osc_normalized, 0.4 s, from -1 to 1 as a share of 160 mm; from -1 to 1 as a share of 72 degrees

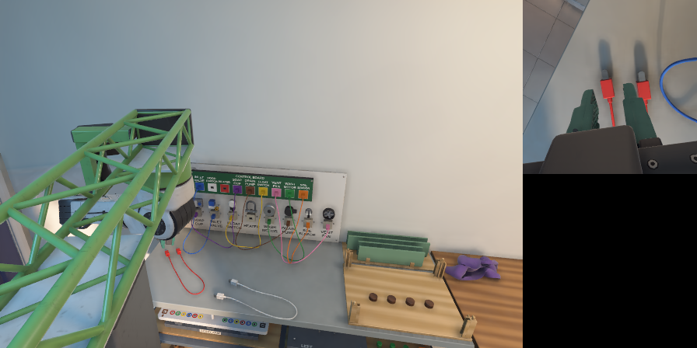R 785 155 68, 30 16 -94, 47 -88 0, 30. Base. Camera -387 -212 930, 91 -4 -42, -4 -100 0

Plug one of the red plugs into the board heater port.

[-0.026, -0.083, -0.147, 0.101, -0.182, -0.001, 0.43, 0.000, 0.000, 0.000]
